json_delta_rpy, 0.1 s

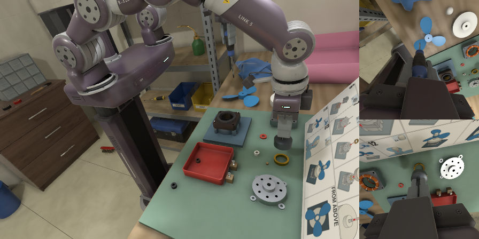R 580 -120 129, 0 1 -100, -1 -100 -1, 8. L 352 243 256, 0 0 -100, 77 -63 0, 29. Base. Camera 584 -545 497, -49 66 -57, 87 43 -24

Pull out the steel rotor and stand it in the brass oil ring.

{"right": {"position": {"x": 0.6, "y": -0.9, "z": -10.8}, "grip": 0.00}, "left": {"grip": 0.00}}
